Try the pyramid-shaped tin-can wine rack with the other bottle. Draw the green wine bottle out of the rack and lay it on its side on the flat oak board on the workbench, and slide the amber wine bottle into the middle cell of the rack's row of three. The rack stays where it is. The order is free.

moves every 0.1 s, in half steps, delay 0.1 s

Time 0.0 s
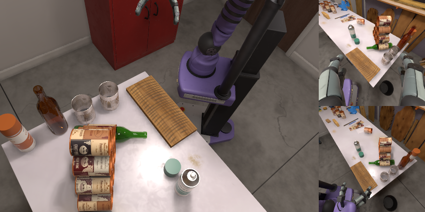C559 R510655441485560421401492513126t518426647i518574647m482574647r482426647e600623474

hold
R494506494499500498500t500506500i500494500m500494500r500506500
R486514483499502496500t500512500i500489500m500489500r500511500
R475530466498504492500t500511500i500489500m500489500r500511500
R465546448497506490500t500509499i500489499m500489499r500511499
R463558436497512490500t500506500i500489500m500489500r500511500
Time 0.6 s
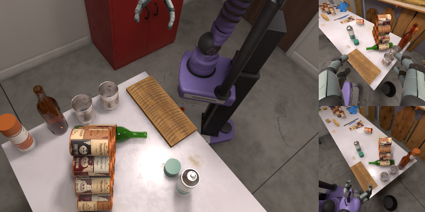C559 R505660435486560421401497515109t518438647i518562647m482562647r482438647e597622474

R472562429495516491500t500505500i500496500m500496500r500504500
R481562424496520493500t500506500i500495500m500495500r500505500
R484564421496524493500t500500501i500498500m500498500r500502500
R488564420496528495500t500506501i500481500m500481500r500519500
R488564420496530495500t500499500i500498500m500498500r500502500
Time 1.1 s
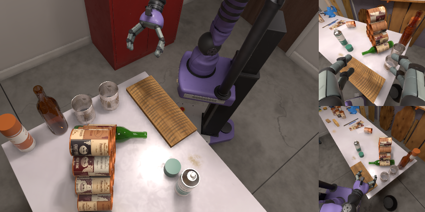C559 R498678414477558422405506532093t518444647i518553647m482553647r482447647e593621472

R488562420498530494500t500502499i500497500m500497500r500503500
R486562421500528492500t500501499i500507499m500507499r500493499
R486564421499528490500
R486566421501530489500i500504500m500504500r500496500
R492566419503532489500r500498500
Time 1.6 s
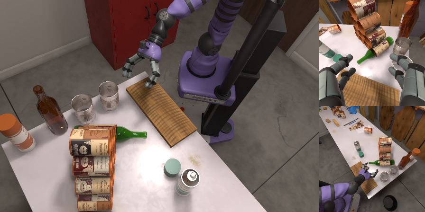C559 R494696392462560430418514556087t518448647i518551646m482551646r482449646e586621470

R497566417505532488500
R503566422505534490500
R507558427506534492500
R513552433506534492500
R515544439506536494500
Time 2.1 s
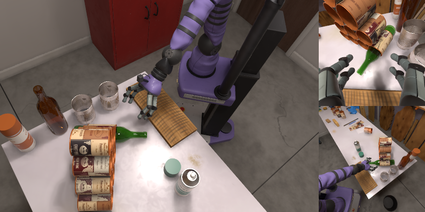C559 R494714371449568447442518579088t518448647i518552647m482552647r482448647e567622460

R515538447508536498500
R516534455506536500500
R512530465506536500500
R508526472507536502500
R500522479506534505500
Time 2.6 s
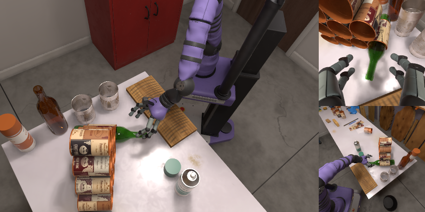C559 R498725359437572472473513595088t518448647i518552647m482552647r482448647e553628443

R494518487504532505500
R492514494503526503500
R494510495503518503500
R496504499503510501500
R498500501501504502500
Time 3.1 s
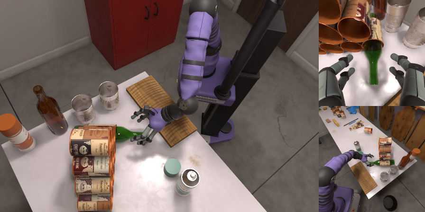C559 R496729357430571491497509600088t518448647i518552647m482552647r482448647e547636430

hold
hold
hold
R504500499
hold
